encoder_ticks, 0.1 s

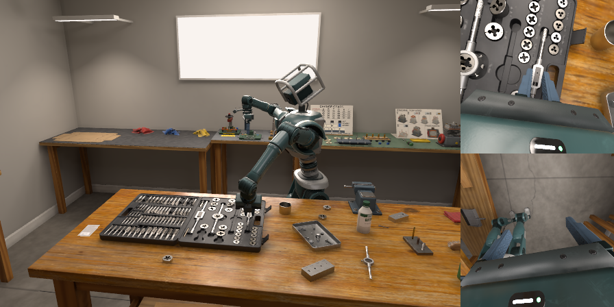R joints 136 88 -111 126 107 -109 41, 301 -368 241, 0 1 -100, 0 -100 -1, 110. L joints -56 129 -10 65 0 75 -148, 388 506 59, -11 -52 -85, -98 21 -1, 20. Torso joints 453. Base. Camera 561 1857 756, -6 -95 -29, -100 7 -1
3600,3051,785,3484,3267,807,2512,110,1411,3511,1938,2784,2045,2899,364,20,453,0,0,2048

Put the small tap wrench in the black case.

3600,3051,785,3484,3266,806,2512,110,1380,3505,1956,2766,2049,2906,358,0,453,0,0,2048
